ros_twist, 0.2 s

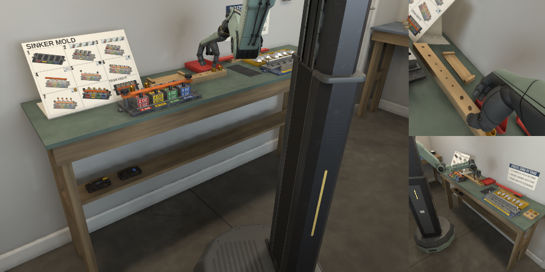R 149 -672 943, 3 0 -100, 75 -66 2, 43, tips 20 25 148, 30 87 150, 8 87 150, -13 48 80. Base. Camera 336 900 1420, -9 -87 -49, -99 11 -1

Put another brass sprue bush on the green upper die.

twist: {linear: {x: -0.116, y: -0.096, z: -0.011}, angular: {x: -0.03, y: 0.02, z: -0.22}}
gripper: {position: 0.043}
thumb: {thumb_x: 0.000, thumb_y: 0.000, thumb_z: 0.000}
index: {index_x: 0.000, index_y: 0.000, index_z: 0.000}
middle: {middle_x: 0.000, middle_y: 0.000, middle_z: 0.000}
ring: {ring_x: 0.000, ring_y: 0.000, ring_z: 0.000}
cmd_vel: {linear: {x: 0.000, y: 0.000}, angular: {z: 0.00}}
